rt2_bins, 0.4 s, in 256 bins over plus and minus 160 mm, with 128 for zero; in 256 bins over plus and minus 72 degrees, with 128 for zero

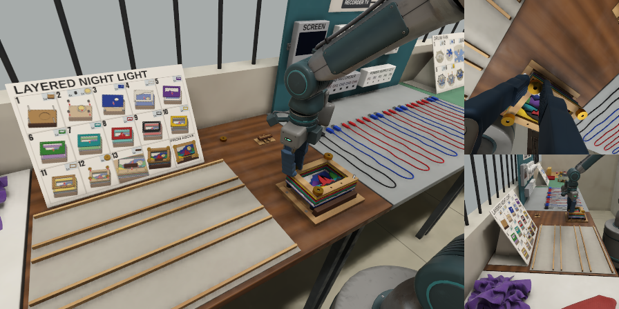R 420 94 85, 7 -12 -99, 60 -79 14, 23. Base. Camera -65 399 503, 78 -21 -59, -22 -97 5

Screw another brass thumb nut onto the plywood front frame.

0 128 128 127 129 128 128 161 128 128 128
